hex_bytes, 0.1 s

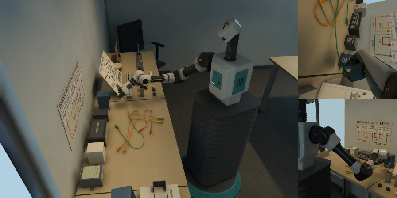R -237 965 1422, -67 70 26, -34 2 -94, 5, tips 15 33 124, 16 60 126, 7 44 66, -10 41 59, -21 40 53. Base. Camera 1048, -1 58 82, 100 1 0

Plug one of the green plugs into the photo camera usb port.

80180B7F7800800800FFF800800800800800800800800800800800800800800800801807801
